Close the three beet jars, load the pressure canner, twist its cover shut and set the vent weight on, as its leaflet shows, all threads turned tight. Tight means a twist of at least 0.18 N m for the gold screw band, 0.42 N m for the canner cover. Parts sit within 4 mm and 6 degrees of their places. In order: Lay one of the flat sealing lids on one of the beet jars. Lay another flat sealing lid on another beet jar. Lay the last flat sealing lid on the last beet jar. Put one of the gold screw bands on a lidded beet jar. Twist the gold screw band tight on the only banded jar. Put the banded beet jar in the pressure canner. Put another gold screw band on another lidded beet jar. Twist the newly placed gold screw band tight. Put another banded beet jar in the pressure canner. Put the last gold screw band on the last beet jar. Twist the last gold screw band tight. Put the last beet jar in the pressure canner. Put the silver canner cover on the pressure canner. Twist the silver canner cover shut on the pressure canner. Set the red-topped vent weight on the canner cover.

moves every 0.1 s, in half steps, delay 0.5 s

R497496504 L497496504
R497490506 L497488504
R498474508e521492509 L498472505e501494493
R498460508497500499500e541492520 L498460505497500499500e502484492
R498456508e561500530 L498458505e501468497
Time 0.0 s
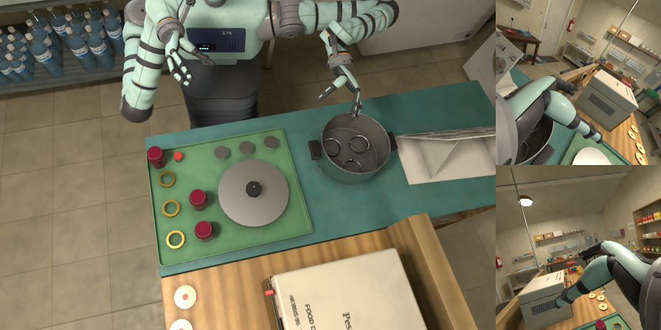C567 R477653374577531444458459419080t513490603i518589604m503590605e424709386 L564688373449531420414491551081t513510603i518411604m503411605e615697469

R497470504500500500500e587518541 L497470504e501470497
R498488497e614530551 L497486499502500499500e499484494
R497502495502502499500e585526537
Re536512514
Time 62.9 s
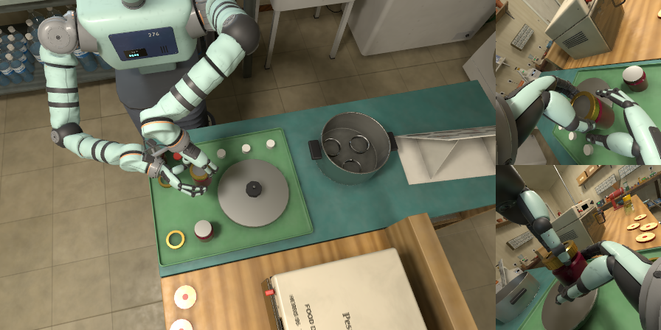C567 R471732341594521528528500404078t513494605i518584605m503585605e359745382 L472721341501600500407501537051t512493605i518429605m503429605e500650399

Rt500504500i500495500m500495500
Ri500495500m500495500 Lt500480497
Rt500503500i500495500m500495500
Rt500503500i501500500m500495500
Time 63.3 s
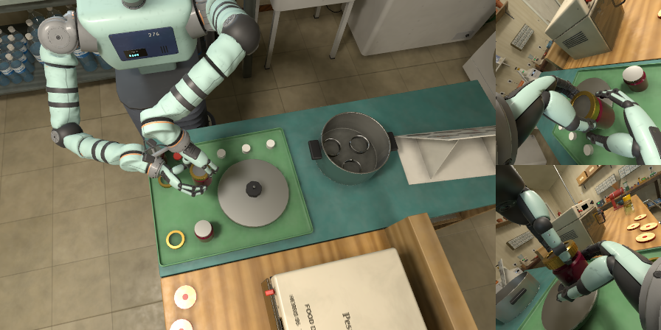C567 R471733341594521528528500404071t513497605i518580605m504581605e359745382 L472721341500600500407501537051t514493605i518429605m503429605e500650399

Rt500503500i500501500m500495500
Rt500503500m500500499
Rt500503500m500501500
Rt500503500
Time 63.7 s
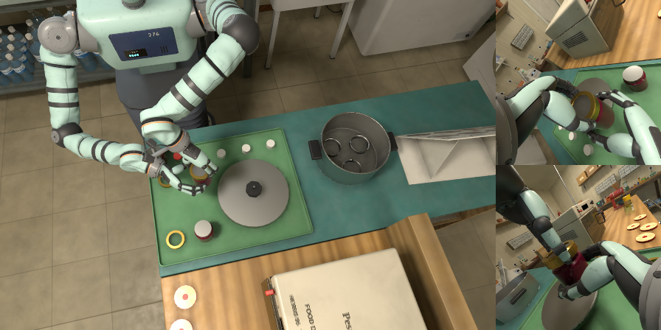C567 R471733341594521528528500404061t513502605i518575605m504575605e359745382 L472721341500600500407500537051t514493605i518429606m503429605e500650399

Rt500504500
Rt500499500i500499500
Rt501511499i500491500m500495499
Rt502525497i500483499m500490499
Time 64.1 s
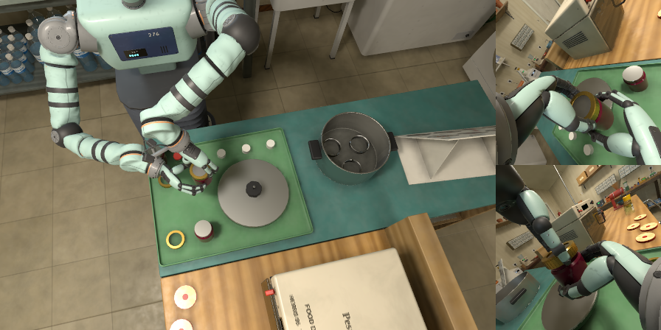C567 R471733341594521528528500404057t513504605i518575605m504573605e359745382 L472721341500600500407500537051t513493604i518429606m503429605e500650399

Rt503534493i500477498m500487498
Rt502533493i499478497
Rt502534491i499477496m500486497 L499494503500508500500
L499496503500520500500
Rm500486498 L500496504500536500500
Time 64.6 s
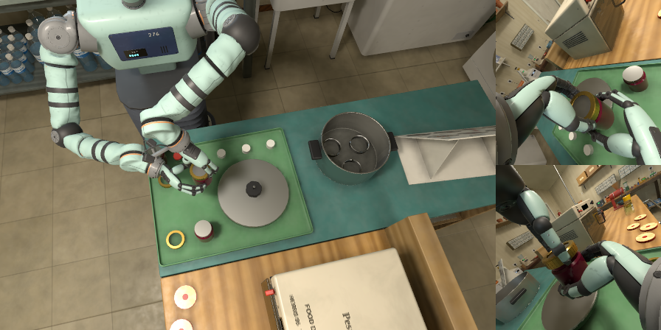C567 R471733341594521528528500404055t513506605i518574605m503574605e359745382 L472721341500600500407500537051t513493604i518429606m503429605e500650399

L502496503500552500500
L501496502500566500500
L502496503500580500500
L500496504500594500500
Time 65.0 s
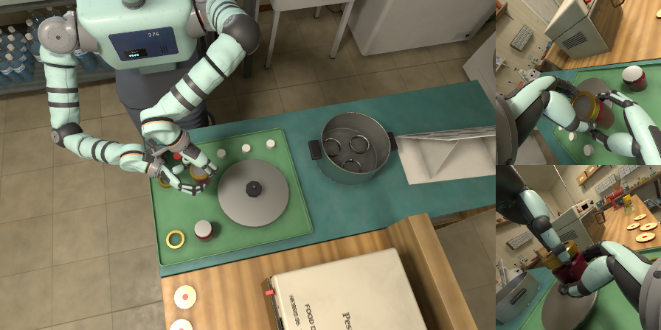C567 R471732341594521528528500404051t513508605i518572605m503573605e359745382 L472721341500600500408500540051t513493604i518429606m503429605e501650399

L500496504500602500500
L502496503500608500500t499480497m501507499
L501496502501610502500
L499496503501610502500
